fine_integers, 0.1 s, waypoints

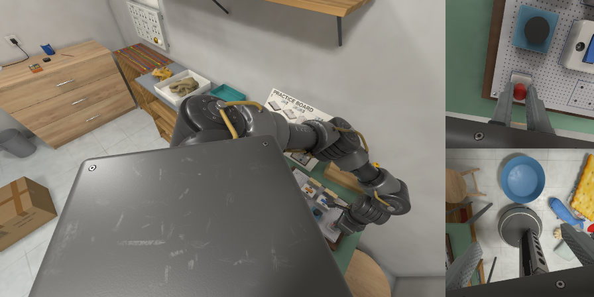R 310 -399 545, 0 0 -100, -64 -76 0, 110. L 552 167 77, 0 0 -100, 83 56 0, 18. Base. Head 80 52. Camera 63 74 823, 11 60 -79, 98 -17 0
30967,-39949,54491,29512,-10769,-74,11000,55210,16739,7714,-14709,-27733,45,1768,0,0,0,13950,9105

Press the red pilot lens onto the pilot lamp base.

31015,-39961,54432,29576,-10647,44,11000,55232,16760,7078,-14749,-27722,91,19,0,9,3,13919,9093
